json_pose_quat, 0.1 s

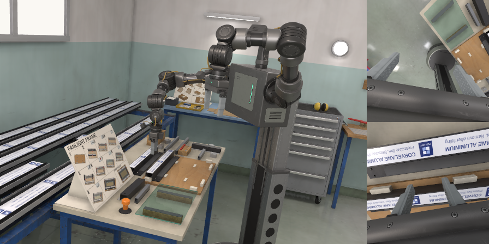R 505 -256 914, 0 0 -100, -52 -85 0, 56. L 487 368 1310, 0 0 -100, 0 -100 0, 110. Base. Camera 1107 1550 1593, -38 -89 -25, -93 36 11
{"right": {"position": [0.505, -0.256, 0.914], "rotation": [0.001, -0.963, 0.271, -0.002], "gripper": 0.056}, "left": {"position": [0.487, 0.368, 1.310], "rotation": [0.000, 1.000, 0.000, 0.000], "gripper": 0.110}, "base": [0.000, 0.000, 0.000]}

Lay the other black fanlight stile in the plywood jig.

{"right": {"position": [0.515, -0.272, 0.914], "rotation": [0.001, -0.875, 0.484, -0.002]}}
